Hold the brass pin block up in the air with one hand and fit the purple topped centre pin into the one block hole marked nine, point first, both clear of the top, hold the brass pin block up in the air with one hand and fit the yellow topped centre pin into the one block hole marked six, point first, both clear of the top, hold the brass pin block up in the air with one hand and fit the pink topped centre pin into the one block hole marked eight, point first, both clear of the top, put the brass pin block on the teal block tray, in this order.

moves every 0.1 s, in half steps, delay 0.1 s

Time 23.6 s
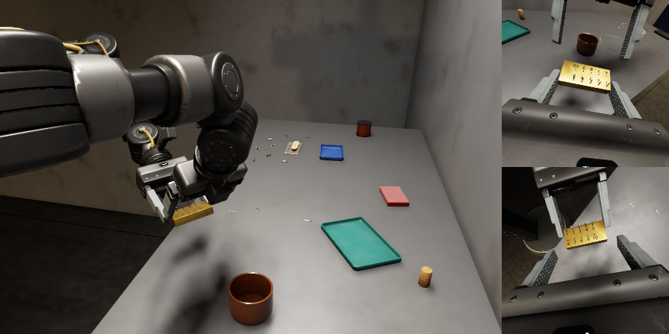C525 R471586399467582548583500556100e451516318 L466594407553534422417500444080e400536505

hold
R504502504498508500460 L498496502
R509504509492516501460 L496494504
R522510516484532500460 L495492510
R532514525476544498460 L493490513
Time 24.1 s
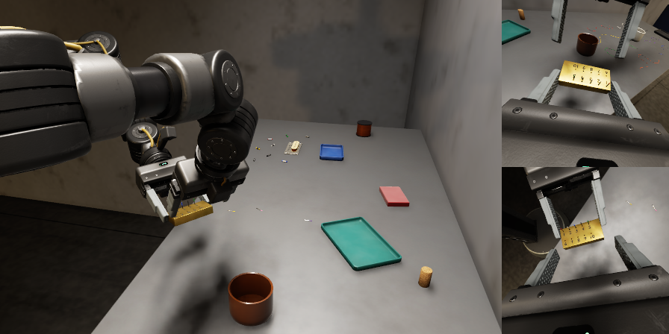C525 R474587401474585546590504543071e451516319 L465594408553534422417500444080e399536506

R541518532472558497460 L492488517
R545518537470564495460 L492488517
R549518535472570495460 L492488517
R549516535477572492465e514484562 L490488517
R549516533481574490500 L490488517
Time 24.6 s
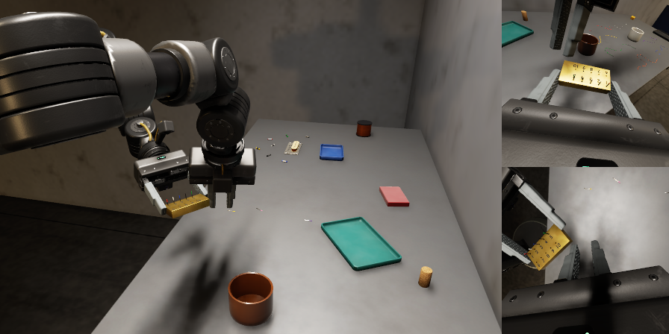C525 R484591409497594535600506495006e455513331 L464592411553534422417500444080e398534510

R547514531483574488500 L492490517
R547512531487574487500 L490494515
R549512531489572485500 L492496517
R549514533494574481500 L492498517
R547512533496572478500 L492498517
